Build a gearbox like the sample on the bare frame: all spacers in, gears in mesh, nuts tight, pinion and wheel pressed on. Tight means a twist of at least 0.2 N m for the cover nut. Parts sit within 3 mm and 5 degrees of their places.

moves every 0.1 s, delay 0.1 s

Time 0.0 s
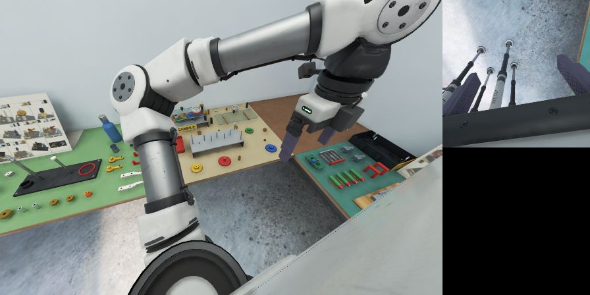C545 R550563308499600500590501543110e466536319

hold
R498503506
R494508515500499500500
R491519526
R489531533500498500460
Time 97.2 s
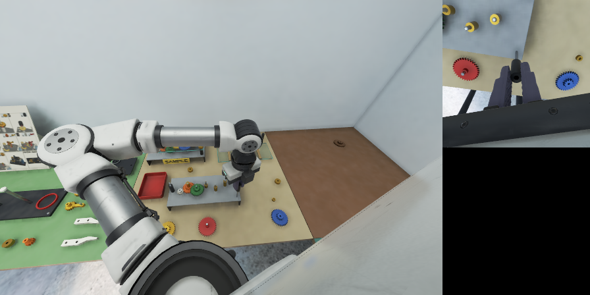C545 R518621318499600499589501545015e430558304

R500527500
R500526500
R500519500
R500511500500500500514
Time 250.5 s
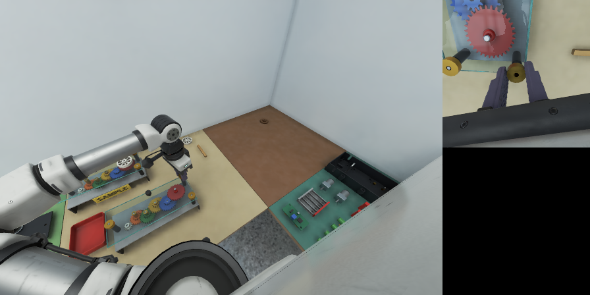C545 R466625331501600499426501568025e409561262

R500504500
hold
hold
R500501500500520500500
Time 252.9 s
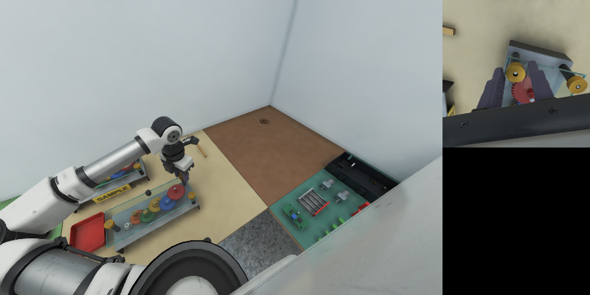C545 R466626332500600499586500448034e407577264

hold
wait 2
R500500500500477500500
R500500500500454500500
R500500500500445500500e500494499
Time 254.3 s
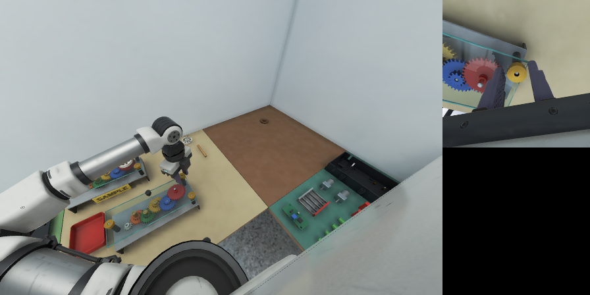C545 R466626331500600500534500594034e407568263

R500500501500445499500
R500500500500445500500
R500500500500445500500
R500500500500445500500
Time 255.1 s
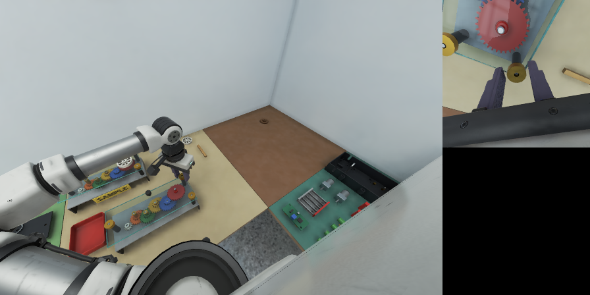C545 R466627332500600500404500527034e409559262

R500500500500445500500
R500499500500445500500
R500500500500445500500e503491500
R500500500501445500500e498505499
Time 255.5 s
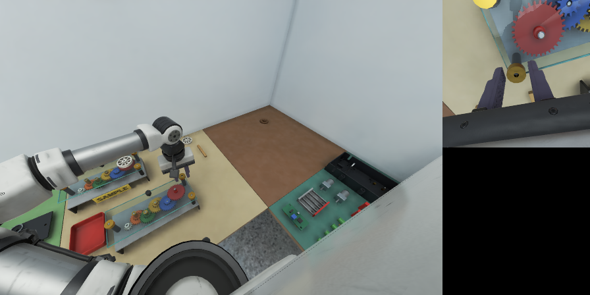C545 R466626331500600499415499448034e411552262

R500500500501445500500
R500500500500445499500e501496499
R500500500500445500500e499505501
R500500500500444500500
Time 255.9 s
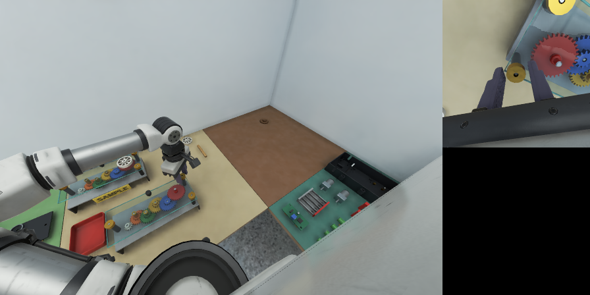C545 R466627331500600500470500405034e411552261

R500500500500448500500
R500500500500468500500
R501500500500489500500
R500500500
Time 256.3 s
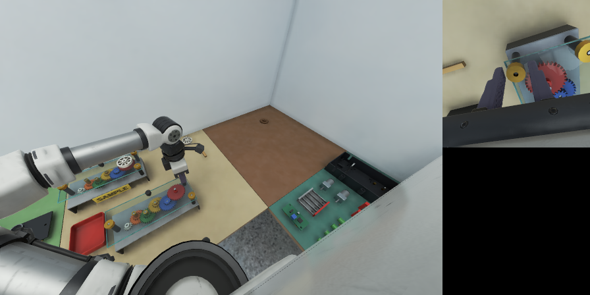C545 R466626331500600499547499412034e412550261

R500500500500500500466
hold
R500500500
hold
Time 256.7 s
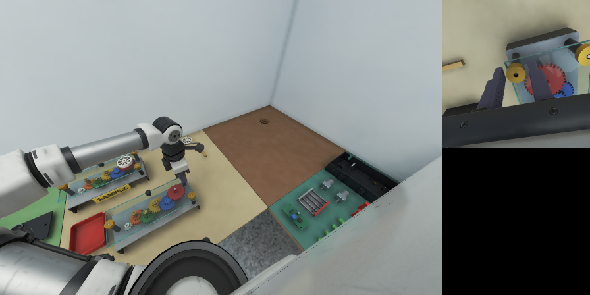C545 R466626331500600499548499412033e412549261

hold
hold
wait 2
R500500500500523500500e496511500
R500500500500546500500
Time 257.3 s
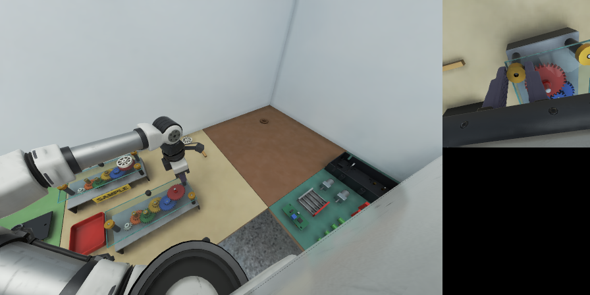C545 R466626332500600499545499411025e412549261

R500500500500554500500
R500500500500555500500
R500500500500555500500
R500500500500555500500e496516501
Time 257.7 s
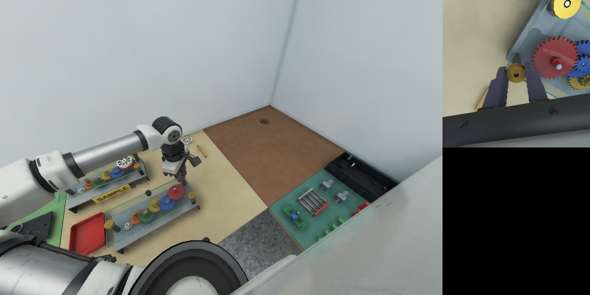C545 R466626332500600500467500406025e410556262

R500500500500555500500
R500500500500555500500
R500500500500555501500
R500500500500555501500
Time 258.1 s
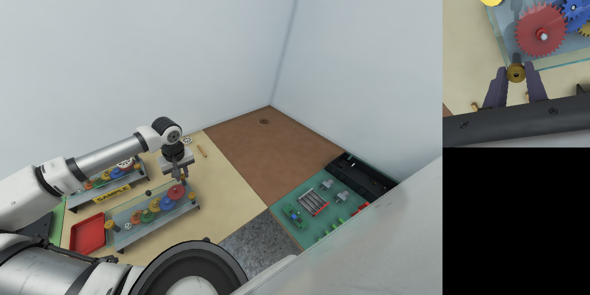C545 R466627332501600500408500460025e408562262

R500500500500555500500e498513501
R500500499500555500500
R500500499500556501500
R500500499500556501500e499512502
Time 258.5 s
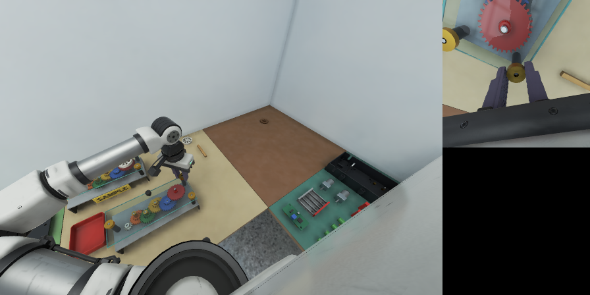C545 R466626332501600500405501530025e408567262

R500500499500555501500
R500500499499555500500
R500500499499555500500
R500500499500555500500
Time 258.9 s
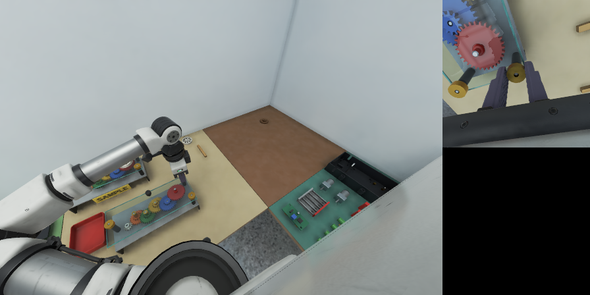C545 R466627332501600500467501594025e407572263

R500500499500555500500
R500500499500555501500
R500500499500555501500e500509502
R500500499500555500500
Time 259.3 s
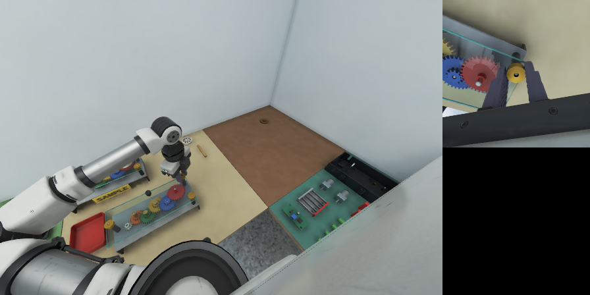C545 R466627332500600500547500588025e407575263

R500500499499556500500
R500500499499556500500
R500500499500555500500
R500500499500555501500e500508502
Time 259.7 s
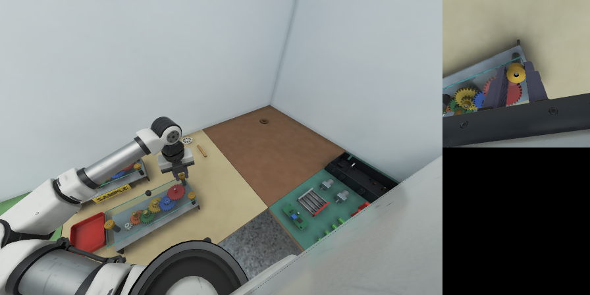C545 R466627332501600500594500535025e407579264

R500500499499555501500
R500500499499551500515
R500500499500532500509
R500500499500512500500
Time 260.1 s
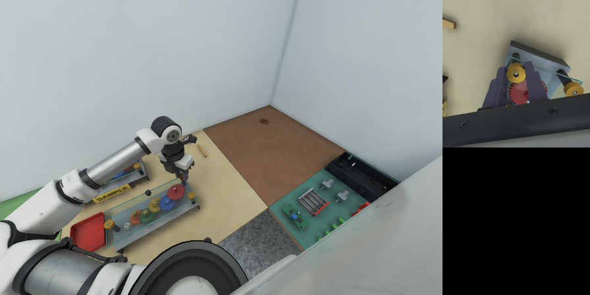C545 R466626332501600500591499458025e407581264

hold
hold
hold
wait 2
R500500500500477500500
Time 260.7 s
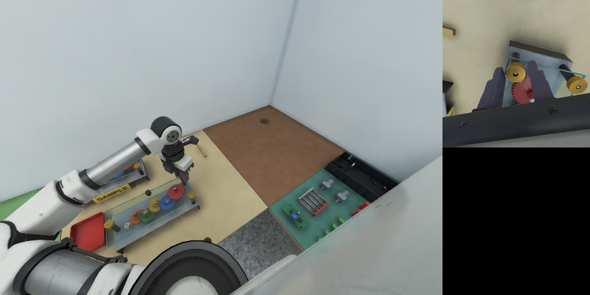C545 R466626332501600500586499448034e407582264

R500500500500454500500
R500500500500446500500e500495500
R500499500500445500500
R500499500500445500500
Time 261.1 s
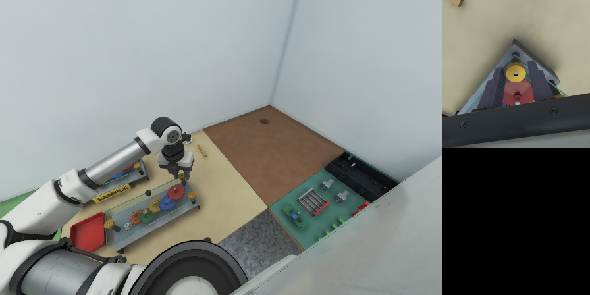C545 R466626332500600500600500499034e407580264

R500500500500445500500
R500500500500445500500
R500500500500445500500
R500500500500445500500e500494499
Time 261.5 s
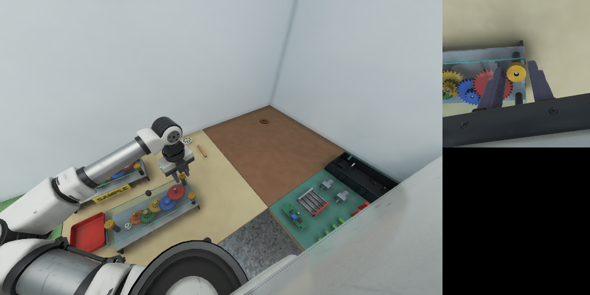C545 R466626332500600500569500573034e407577264

R500500500500445500500
R500500500500445500500
R500500500501445500500
R500500500501444500500e500494498
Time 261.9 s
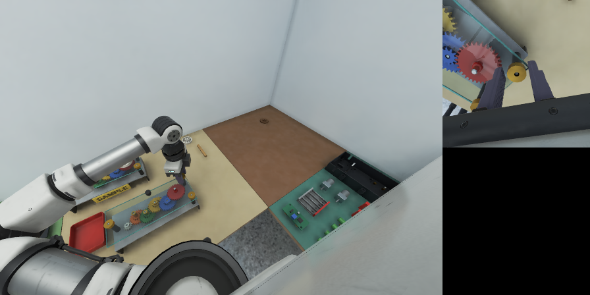C545 R466626331500600499494501600034e407573264

R500500500500444499500
R500500500500445499500
R500500500500445500500
R500500500500445500500
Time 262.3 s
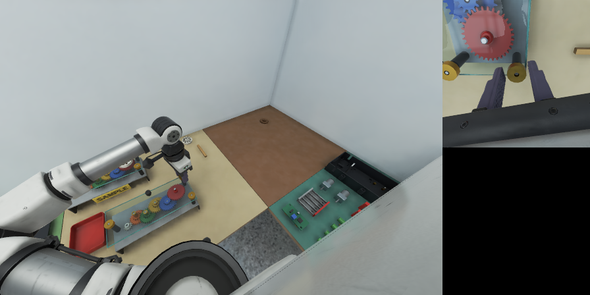C545 R466626331501600499422501563034e407570263

R500500500500445500500
R500499500500445500500
R500499500501445500500e502490499
R500500500501445500500
